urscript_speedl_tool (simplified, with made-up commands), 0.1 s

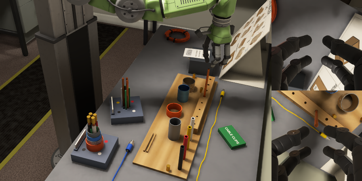R 287 627 997, 0 100 0, -30 0 96, 20, tips 18 -18 146, 18 18 147, -18 18 147, -18 -17 147. L 410 668 1502, 0 100 -1, 100 0 3, 15, tips 18 16 147, 18 -15 147, -18 -15 147, -18 15 147. Base. Camera 1626, 0 61 79, 100 0 0

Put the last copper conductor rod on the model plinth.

right: speedl(in_tool([-0.003, -0.003, 0.024, 0.00, 0.00, 0.00]), a=5)
right: rq_move(213)
right: set_thumb([0.000, 0.000, 0.000])
right: set_index([0.000, 0.000, 0.000])
right: set_middle([0.000, 0.000, 0.000])
right: set_ring([0.000, 0.000, 0.000])
left: speedl(in_tool([0.000, 0.000, 0.000, 0.00, 0.00, 0.00]), a=5)
left: rq_move(224)
left: set_thumb([0.000, 0.000, 0.000])
left: set_index([0.000, 0.000, 0.000])
left: set_middle([0.000, 0.000, 0.000])
left: set_ring([0.000, 0.000, 0.000])
set_base([0.000, 0.000, 0.00])
